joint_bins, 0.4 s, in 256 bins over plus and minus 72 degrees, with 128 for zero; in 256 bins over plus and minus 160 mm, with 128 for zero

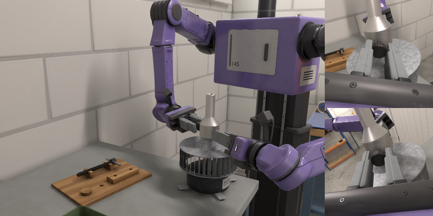R joints 115 -8 7 115 -100 105 158, 411 27 168, 21 98 0, 96 -20 -21, 24. L joints 35 57 123 90 130 88 -151, 435 141 168, -21 -98 -1, -92 20 -33, 24. Torso joints 753. Camera 1036 624 440, -61 -75 -24, -77 63 0

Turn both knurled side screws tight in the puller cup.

128 128 128 128 128 128 129 54 128 128 128 128 128 128 128 54 128
